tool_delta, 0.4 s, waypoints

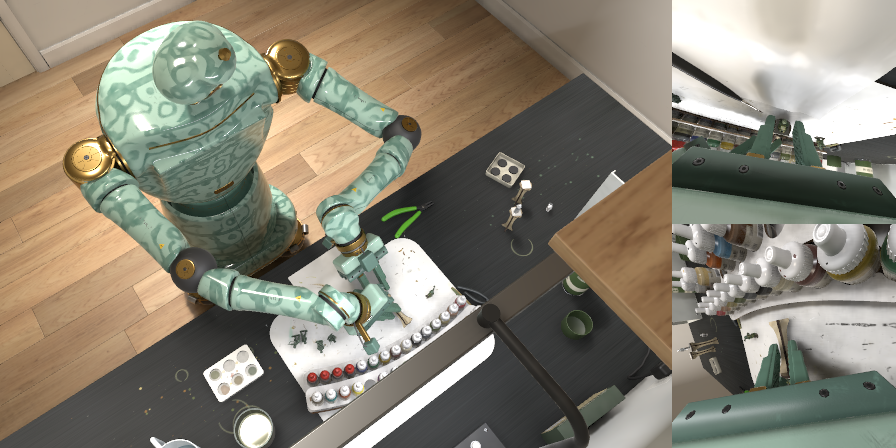R 107 1169 389, 63 75 21, -59 64 -50, 13. L 79 1176 443, 44 73 -52, 76 0 64, 26. Camera 1950, -1 89 46, 100 1 0

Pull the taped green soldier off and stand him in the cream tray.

R500500505500500500500 L504500503
